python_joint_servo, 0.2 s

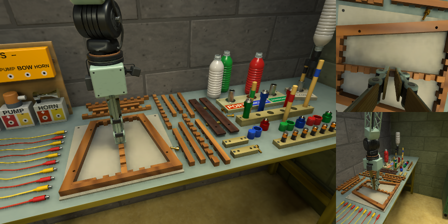R joints 27 54 108 0 18 -116, 693 -341 48, 1 -1 -100, -100 1 -1, 14. Torso joints 221. Base. Camera 152 -356 429, 84 -23 -50, -27 -96 -2
arm.servo_j([0.474, 0.938, 1.879, -0.005, 0.316, -2.032])
arm.gripper.move(0.014)
torso.move(0.221)
base.move(0.000, 0.000, 0.000)

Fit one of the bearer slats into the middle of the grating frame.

arm.servo_j([0.472, 0.952, 1.875, -0.022, 0.307, -2.013])
arm.gripper.move(0.000)
base.move(0.000, 0.000, 0.001)
